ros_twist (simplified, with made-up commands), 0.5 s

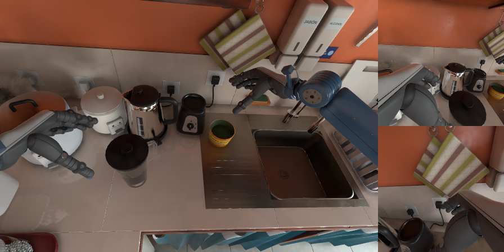R 915 18 234, 9 67 -74, 99 -11 1, 136, tips 21 -16 175, 30 149 177, 6 149 178, -18 150 173, -40 147 146. L 665 487 253, 16 -61 -78, -98 -21 -4, 136, tips 21 15 175, 30 -148 177, 6 -149 178, -18 -150 173, -40 -147 146. Camera 383 261 718, 61 -9 -79, -3 -100 9

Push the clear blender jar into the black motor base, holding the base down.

right_twist: {linear: {x: 0.023, y: 0.026, z: -0.088}, angular: {x: 0.56, y: -0.06, z: -0.09}}
right_gripper: {position: 0.136}
right_thumb: {thumb_x: 0.000, thumb_y: 0.000, thumb_z: 0.000}
right_index: {index_x: 0.000, index_y: 0.000, index_z: 0.000}
right_middle: {middle_x: 0.000, middle_y: 0.000, middle_z: 0.000}
right_ring: {ring_x: 0.000, ring_y: 0.000, ring_z: 0.000}
right_little: {little_x: 0.000, little_y: 0.000, little_z: 0.000}
left_twist: {linear: {x: -0.026, y: -0.017, z: -0.097}, angular: {x: -0.49, y: -0.08, z: 0.16}}
left_gripper: {position: 0.136}
left_thumb: {thumb_x: 0.000, thumb_y: 0.000, thumb_z: 0.000}
left_index: {index_x: 0.000, index_y: 0.000, index_z: 0.000}
left_middle: {middle_x: 0.000, middle_y: 0.000, middle_z: 0.000}
left_ring: {ring_x: 0.000, ring_y: 0.000, ring_z: 0.000}
left_little: {little_x: 0.000, little_y: 0.000, little_z: 0.000}
